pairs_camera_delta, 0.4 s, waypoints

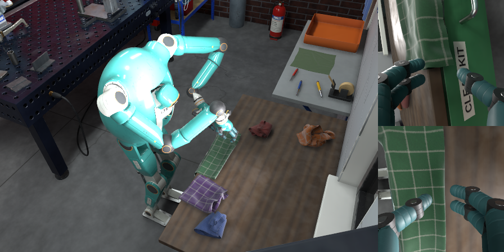R 198 58 1638, 30 59 75, 87 16 -47, 23, tips 0 -21 145, 12 20 147, -12 20 146. L 145 0 1842, 53 84 -13, -33 34 88, 42, tips 0 30 146, 12 -29 147, -12 -29 146. Base. Camera 2078, -4 -71 -70

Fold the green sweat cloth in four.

R: position x=+75 y=-33 z=+80 rotation rx=-2.4 ry=-6.2 rz=+10.1 grip=+1 thumb thumb_x=+0 thumb_y=+0 thumb_z=+0 index index_x=+0 index_y=-1 index_z=+0 middle middle_x=+0 middle_y=+0 middle_z=+0 | L: position x=+0 y=+0 z=+0 grip=+1 thumb thumb_x=+0 thumb_y=+0 thumb_z=+0 index index_x=+0 index_y=+0 index_z=+0 middle middle_x=+0 middle_y=+0 middle_z=+0 | base forward=+0 left=+0 turn_left=+0.0
